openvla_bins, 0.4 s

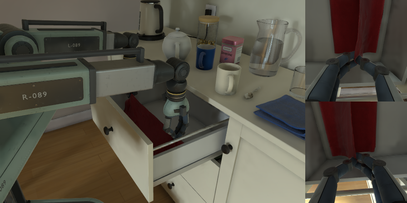R 81 114 841, 4 86 51, 86 -29 42, 0, tips 0 -6 146, 12 4 148, -12 2 147. L -102 -34 1107, -3 91 41, -86 18 -47, 0, tips 0 7 146, 12 -4 148, -12 -4 148. Camera 1225, 0 -87 -50

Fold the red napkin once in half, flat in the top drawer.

137 79 106 131 131 123 0 128 128 128 128 128 128 128 128 128 137 78 106 133 132 120 0 128 128 128 128 128 128 128 128 128
